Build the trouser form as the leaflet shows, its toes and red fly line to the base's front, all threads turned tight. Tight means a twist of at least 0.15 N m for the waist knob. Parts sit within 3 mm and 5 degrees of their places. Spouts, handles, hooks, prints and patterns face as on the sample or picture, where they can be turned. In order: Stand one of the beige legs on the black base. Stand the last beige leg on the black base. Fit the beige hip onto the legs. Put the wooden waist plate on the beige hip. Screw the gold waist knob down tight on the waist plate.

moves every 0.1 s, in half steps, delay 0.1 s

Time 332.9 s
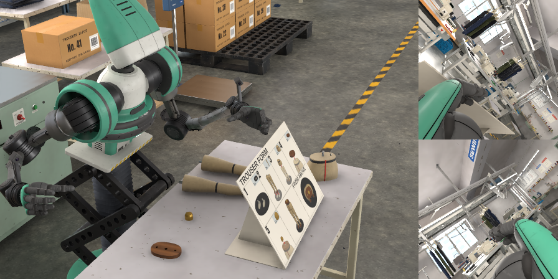C527 R398698570598491485482462409096t515488623i521606624m504606625r487607622l472604602e337721680 L523703680463489408407505536096t515512623i521394624m504394625r487393622l472396602e460752779

hold
B495500504
B482501514
B465501527
B454502536
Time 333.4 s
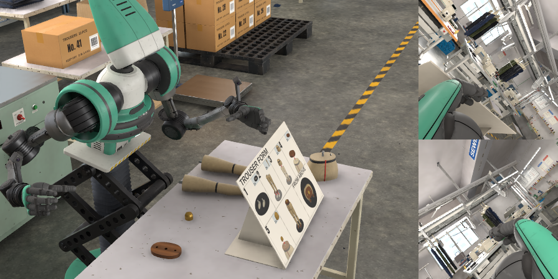C527 R399698572599492488486462408096t515488623i521606624m504606625r487607622l472604602e332721681 L520704686467489406406504533096t515512623i521394624m504394625r487393622l472396602e452752785

B452502538
B459502532
B474501521
B488500511
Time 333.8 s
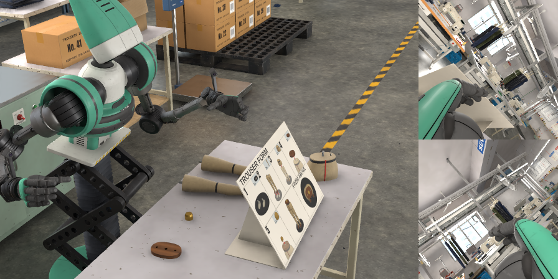C527 R394697582600491497494462408096t515488623i521606624m504606625r487607622l472604602e321721682 L505702706475489404403505524096t515512623i521394624m504394625r487393622l472396602e431752797

B486502513
B472505524
B456508535
B451508538
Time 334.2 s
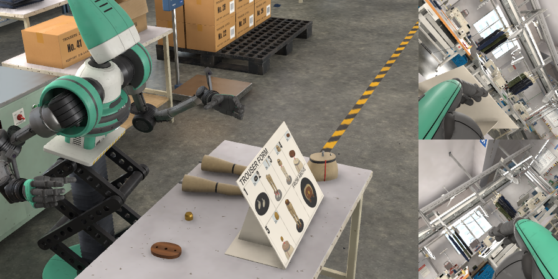C527 R397698586600492504500462407096t515488623i521606624m504606625r487607622l472604602e315721683 L500704717481489402402504518096t515512623i521394624m504394625r487393622l472396602e418752804

B456507534
B471505523
hold
hold
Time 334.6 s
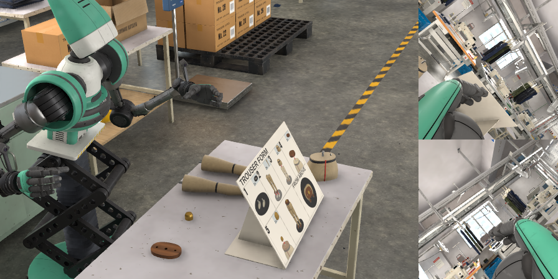C527 R393698594599491510506462408096t515488623i521606624m504606625r487607622l472604602e306721685 L486702733488489401401505511096t515512623i521394624m504394625r487393622l472396602e400752813

hold
hold
hold
hold
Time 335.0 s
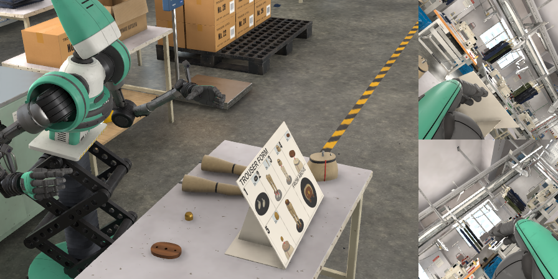C527 R394698594599491510506462408096t515488623i521606624m504606625r487607622l472604602e307721685 L487703732488489401401505512096t515512623i521394624m504394625r487393622l472396602e401752812

hold
hold
hold
hold
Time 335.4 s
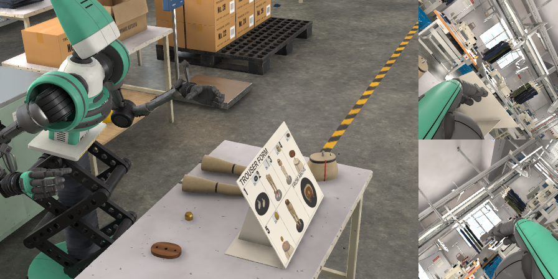C527 R394698594599491510506462408096t515488623i521606624m504606625r487607622l472604602e307721685 L488703732488489401401505511096t515512623i521394624m504394625r487393622l472396602e401752812

hold
R502500500
R506502499
R515506495498502498500
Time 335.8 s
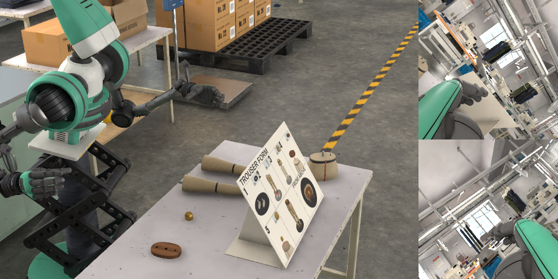C527 R395698594599491510506462408096t515488623i521606624m504606625r487607622l472604602e307721685 L487703732488489401401505511096t515512623i521394624m504394625r487393622l472396602e401752812

R525510492497504494500e511520487
R535512491497506494500e516524483
R547516491497508494500e520530478
R561520490497508494500e527538475
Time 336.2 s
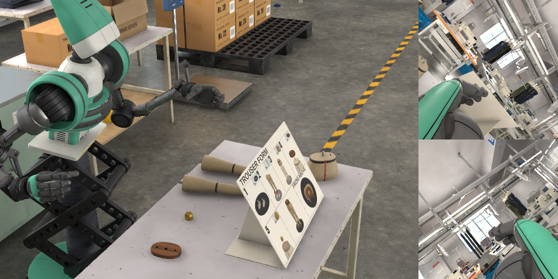C527 R401700592599487507501459409096t515488623i521606624m504606625r487607622l472604602e310726681 L487703732488489401401505511096t515512623i521394624m504394625r487393622l472396602e401752812

R575524493498508496500e533542469
R589524497498508500500e538542466
R602528504498506502500e544544460
R617528514497504506500e553544457
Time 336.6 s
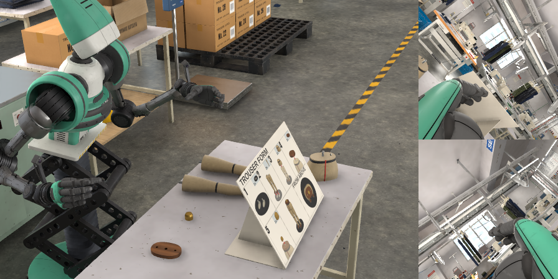C527 R419706591599486502496458409096t515488623i521606624m504606625r487607622l472604602e318735674 L487703732488489401401505511096t515512623i521394624m504394625r487393622l472396602e401752812

R632526529497500514500e559544454
R644524547494494519500e565540452
R652520566489488525500
R656516586483482528500e574530445
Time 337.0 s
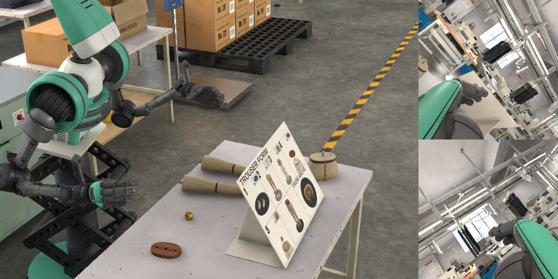C527 R449711601600497507505454411096t515488623i521606624m504606625r487607622l472604602e332744664 L487703732488489401401505511096t515512623i521394624m504394625r487393622l472396602e401752812

R656514608476476534500e578526446
R651512634468468537500e582518444
R635510652458462540500e582508444
R614514664448456539500e582502444
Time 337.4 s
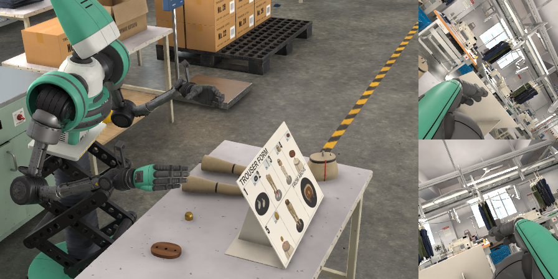C527 R479715627594525524535441427096t515488623i521606624m504606625r487607622l472604602e349748654 L488703732488489401401505511096t515512623i521394624m504394625r487393622l472396602e401752812

R591518674440452538500e580494444
R567524676432446533500e578486444
R541530669427442529500e576478447
R519540655421440524500e571474449
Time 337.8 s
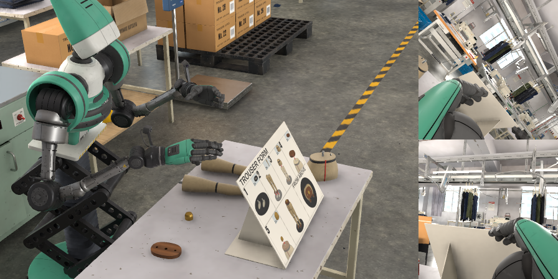C527 R493721663572560535568431477096t515488623i521606624m504606625r487607622l472604602e366746643 L488703732488489401401505511096t515512623i521394624m504394625r487393622l472396602e401752812

R498546639420438520500e565468452
R480550617422436516500e559466456
R468552595427436511500e552464459
R460554574431438509500e546464462
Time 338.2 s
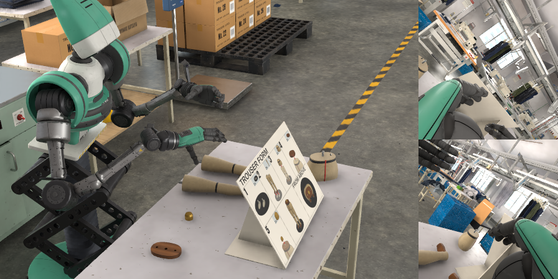C527 R489733687551584521571446545096t515488623i521606624m504606625r487607622l472604602e378740635 L487703732488489401401505511096t515512623i521394624m504394625r487393622l472396602e401752812

R456552554435442508500e540464466
R456548538443446506500e533466471
R457544524451450505500
R463536512457454504500
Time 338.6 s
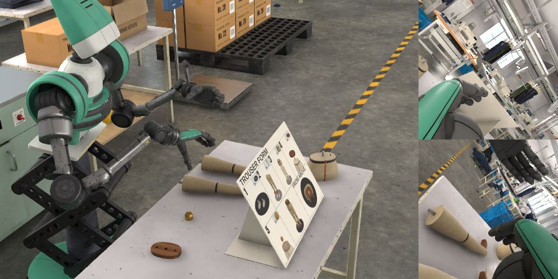C527 R480743695542591502546477586096t515488623i521606624m504606625r487607622l472604602e385733629 L487703732488489401401505511096t515512623i521394624m504394625r487393622l472396602e401752812

R467530505465460505500
R472524501473468505500
R478518500479476504500
R486512499488484503500e507486491
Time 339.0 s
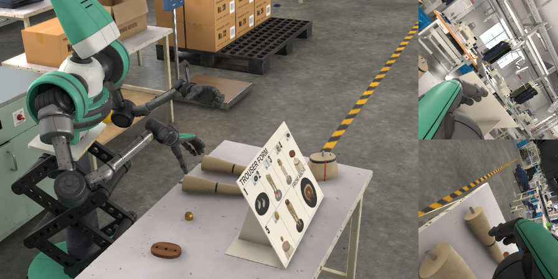C527 R474749695541591492524497597096t515488623i521606624m504606625r487607622l472604602e388729626 L487703732488489401401505511096t515512623i521394624m504394625r487393622l472396602e401752812

R494506499494492501500
hold
hold
R506514499t500502501i500498501m500498500r500498500l500499501
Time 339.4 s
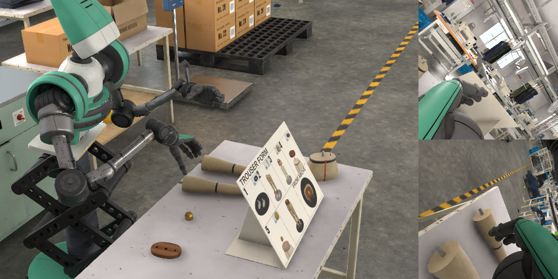C527 R473750695540591491521500598096t515488623i521606624m504606625r487607622l472604602e389728626 L487703732488489401401505511096t515512623i521394624m504394625r487393622l472396602e401752812

R513534495502502500500t500505501i500495501m500495500r500495500l500497502
R519556494t500504501m500495500r500495500
R521570494t500506501i500494500m500495500r500495500l500497501
R519572496t500505500i500495500m500495500r500495500l500497502
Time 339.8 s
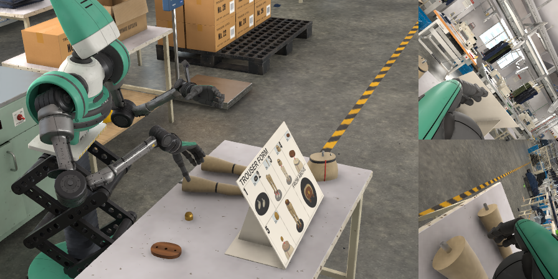C527 R477760694540591492522500598092t515493624i521600625m504601625r488601622l472601604e388731627 L487703732488489401401505511096t515512623i521394624m504394625r487393622l472396602e401752812

R517562496500502500500t500503501i500499500m500499500l500496502
R512546497t500510501i500496501m500497500
R508532497500500500500t500502500i500498500m500499500r500499500l500502499
R504516498t500508500i500494500m500497500l501500500
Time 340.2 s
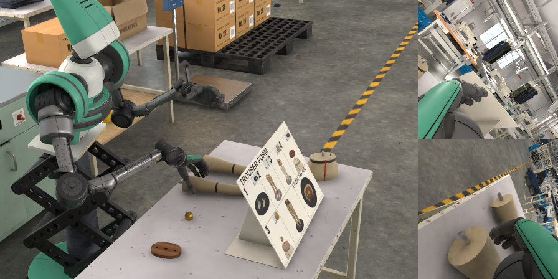C527 R479770693540591491522500598079t515502625i521595626m504598625r488597622l472598606e387733630 L487703732488489401401505511096t515512623i521394624m504394625r487393622l472396602e401752812

Rt500512500i500493500m500496500l500499500
Rt500496499i500503500m500499500l500498501
hold
hold
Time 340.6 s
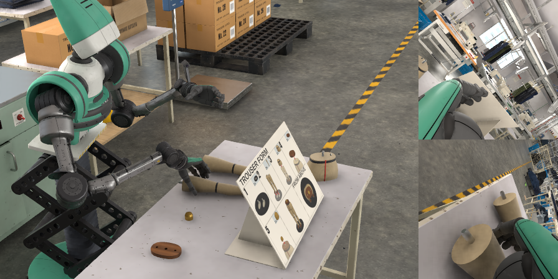C527 R480771693540591492522500598078t515502625i521595626m504596625r488597622l472598606e387733630 L487703732488489401401505511096t515512623i521394624m504394625r487393622l472396602e401752812

hold
Rt500505500i500496500m500495500r500495500l500498501
Rl500497501
Rt500506500m500495500r500495500l500497501
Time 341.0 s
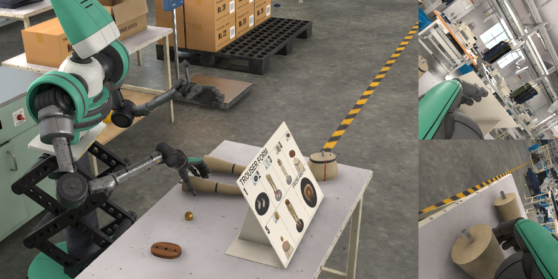C527 R480771693540591492522500598076t515502624i521593626m504592625r488593622l472596607e387733630 L487703732488489401401505511096t515512623i521394624m504394625r487393622l472396602e401752812

Rt500505500i500496500m500495500r500495500l500498501
Rt500505500m500495500r500495500l500495502
Rt500505500i500496500m500495500r500495500l500490502
Rt500505500i500496500m500495500r500495500
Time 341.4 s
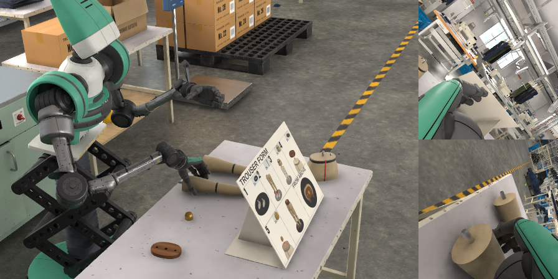C527 R480771693540591491522500598065t515508624i521589626m504587625r488588622l472589609e387733630 L487703732488489401401505511096t515512623i521394624m504394625r487393622l472396602e401752812

Rt500505500m500495500r500495500l500494500
Rt500504500i500496500m500495500r500495500l500496500
Rt500504500i500496500m500495500r500495500l500495500
Rt500504500i500496500m500501500r500495500l500495500
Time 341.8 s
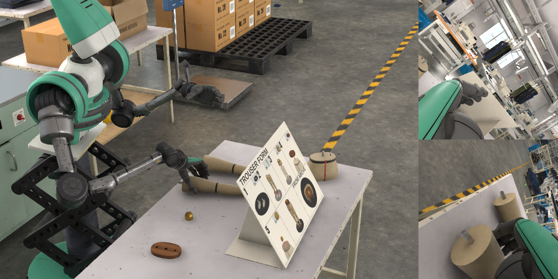C527 R480771693540591491522500598055t515512624i521584626m504581625r488581622l472581609e387733630 L487703732488489401401505511096t515512623i521394624m504394625r487393622l472396602e401752812

Rt500499500i500496500r500495500l500495500
Ri500495500r500495500l500495500
Rt500501500i500500499m500499500r499500500l500501500
Rt500512499i500497499m500496499r500499500
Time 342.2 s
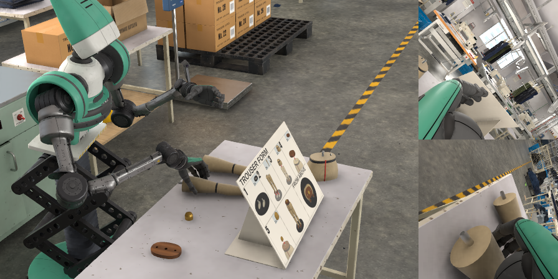C527 R480771693540591491522500598055t515511624i521580625m504583625r488577622l472576609e387733630 L487703732488489401401505511096t515512623i521394624m504394625r487393622l472396602e401752812

Rt501523497i500493499m500494499
Rt502527495i500488499m500493499r500496499
Ri500487499
Rt501525494i500484498m500490498l500498500
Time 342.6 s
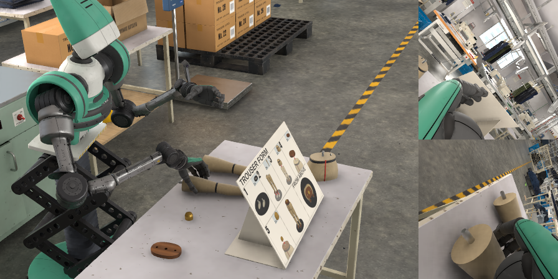C527 R480771693540591491522500598050t516516624i521581625m504581625r487578621l472579609e387733630 L487703732488489401401505511096t515512623i521394624m504394625r487393622l472396602e401752812

hold
hold
R500476500m500491499r501496500
R500450500
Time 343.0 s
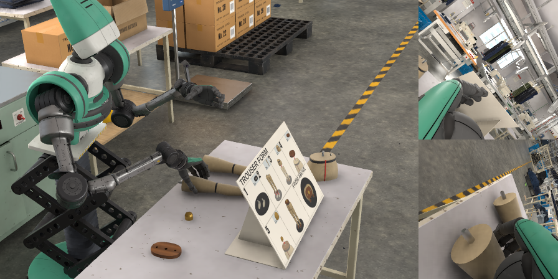C527 R480770693539592491522500598049t516516624i521581625m504581625r487577621l472577609e387733629 L488703732488489401401505511096t515512623i521394624m504394625r487393622l472396602e401752812

R500418500
R498400500
R498386500
R500384500
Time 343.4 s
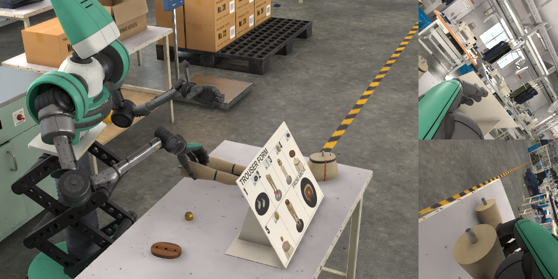C527 R479751693540591491522500598049t517516624i521580625m504581626r488577622l472577609e392728627 L487703732488489401401505512096t515512623i521394624m504394625r487393622l472396602e401752812

R500384500t499526494i499486498r500495499
R500384500
R498384500
R500384500
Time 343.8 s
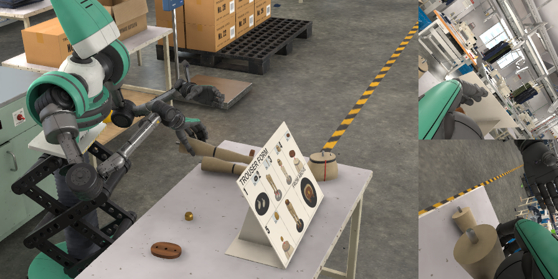C527 R480727693540591491522500597049t516516624i521580625m504581626r487577622l472577609e401722626 L488703732488489401401505511096t515512623i521394624m504394625r487393622l472396602e401752812

R500384500
R500386500
R498388500
R498396500
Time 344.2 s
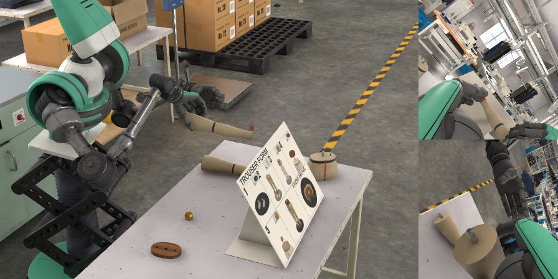C527 R480704692539592491522500597049t516516624i521580625m504581626r487577622l472577609e412712628 L488703732488489401401505511096t515512623i521394624m504394625r487393622l472396602e401752812

R500416500
R500442500t498526494i500486499m501491498
R500470500
hold
